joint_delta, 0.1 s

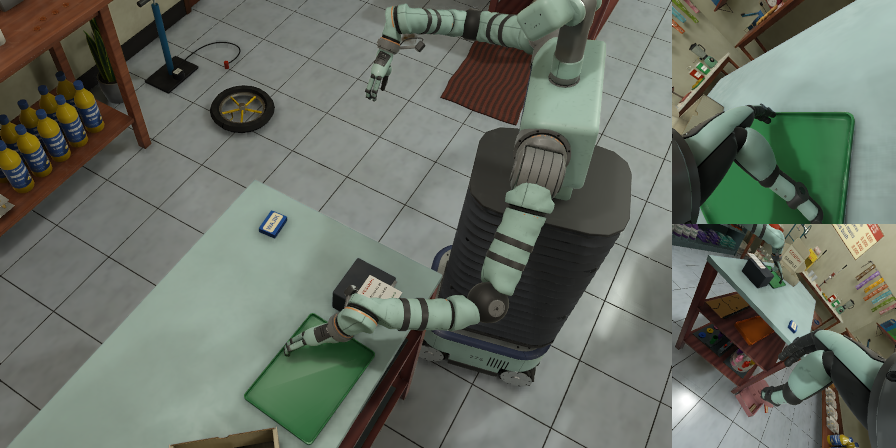R joints 54 46 -30 104 110 -88 3, 493 -101 969, 2 10 -100, 26 96 10, 44, tips 13 11 105, 18 67 105, 3 67 106. L joints 7 48 26 80 65 -75 33, 440 622 817, 7 -12 -99, -84 -54 0, 81, tips 13 28 92, 18 -107 93, 3 -107 94. Torso joints 237. Base. Camera 218 1237 2180, 17 -57 -80, -95 -30 2

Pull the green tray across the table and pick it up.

R500500500501500500500499t500500500i500501500m500500500 L506489490489482518493500t500500500m500501501 B500500500
